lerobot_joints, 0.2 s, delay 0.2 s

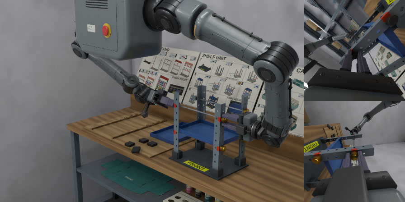R joints 34 69 -90 91 -2 69 -61, 312 -236 247, -2 100 0, -6 0 100, 24. L joints 27 54 -82 102 -5 41 61, 305 45 247, 2 -100 0, 85 2 -52, 19. Torso joints 679. Base. Camera -824 -1171 754, 61 74 -28, 77 -64 -1
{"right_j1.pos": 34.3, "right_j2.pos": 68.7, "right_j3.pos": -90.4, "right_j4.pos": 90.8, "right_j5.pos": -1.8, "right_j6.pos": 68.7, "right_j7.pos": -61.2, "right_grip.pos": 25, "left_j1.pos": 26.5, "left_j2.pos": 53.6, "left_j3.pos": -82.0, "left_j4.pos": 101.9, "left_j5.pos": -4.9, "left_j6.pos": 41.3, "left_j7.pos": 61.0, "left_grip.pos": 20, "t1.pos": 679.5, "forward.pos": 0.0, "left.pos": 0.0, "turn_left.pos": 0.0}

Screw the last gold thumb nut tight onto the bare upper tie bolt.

{"right_j1.pos": 26.4, "right_j2.pos": 68.1, "right_j3.pos": -78.0, "right_j4.pos": 90.5, "right_j5.pos": -14.5, "right_j6.pos": 68.0, "right_j7.pos": -15.8, "right_grip.pos": 19, "left_j1.pos": 33.0, "left_j2.pos": 53.8, "left_j3.pos": -91.6, "left_j4.pos": 101.9, "left_j5.pos": 2.7, "left_j6.pos": 41.3, "left_j7.pos": 11.6, "left_grip.pos": 0, "t1.pos": 679.5, "forward.pos": -0.1, "left.pos": 0.3, "turn_left.pos": 0.0}
